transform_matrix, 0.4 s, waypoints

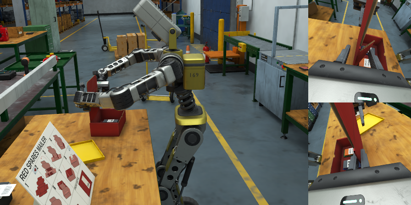R 485 -77 961, 0 88 -47, 100 -1 -1, 9. L 484 70 966, 0 -88 -47, -100 0 -1, 55. Base. Camera 35 1721 1514, 6 -95 -31, -100 -5 -3
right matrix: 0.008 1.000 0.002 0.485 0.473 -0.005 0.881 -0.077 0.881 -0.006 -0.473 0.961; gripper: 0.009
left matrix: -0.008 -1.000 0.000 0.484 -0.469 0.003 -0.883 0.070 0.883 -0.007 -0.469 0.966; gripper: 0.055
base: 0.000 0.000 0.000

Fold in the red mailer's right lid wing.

right matrix: 0.007 1.000 0.008 0.486 0.472 -0.010 0.881 -0.077 0.881 -0.002 -0.472 0.962; gripper: 0.000
left matrix: -0.008 -1.000 0.002 0.478 -0.479 0.002 -0.878 0.147 0.878 -0.008 -0.479 0.986; gripper: 0.054
